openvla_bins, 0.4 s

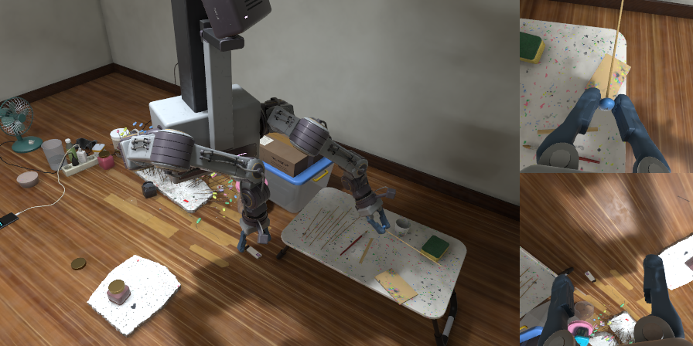R -16 197 1095, -2 80 60, -87 29 -41, 72. L 387 171 1203, 53 84 9, -68 49 -54, 13. Base. Camera 1306, 2 -80 -60

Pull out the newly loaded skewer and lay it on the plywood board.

128 128 128 128 128 128 255 132 144 135 128 128 128 31 128 128 128
